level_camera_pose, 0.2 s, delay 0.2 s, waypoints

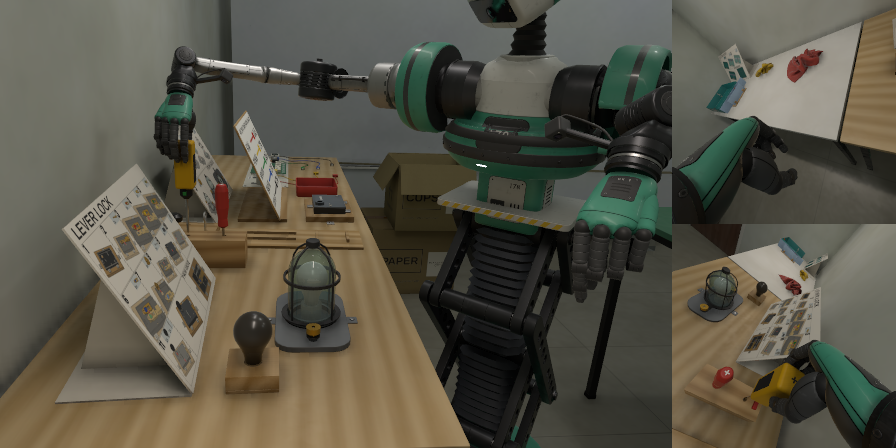R -335 222 1161, 1 100 1, 5 1 -100, 36, tips 15 20 124, 21 71 126, 4 72 125, -12 62 121, -28 67 109. L 310 248 566, 1 100 0, 62 0 79, 15, tips 15 -26 125, 15 -68 126, 6 -43 74, -10 -40 66, -21 -39 59. Base. Camera 488, 1 31 95, 100 -4 0
R416556540501600501505501400036t500500500i500500500m500500500r500500500l500500500 L577562391501600500562500579015t500500500i500500500m500500500r500500500l500500500 B500500500

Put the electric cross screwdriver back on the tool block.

R416555541501600501505501400021t502529491i499481494m500490497r500498499 L577562392501600500562500579015t501501500l500499499
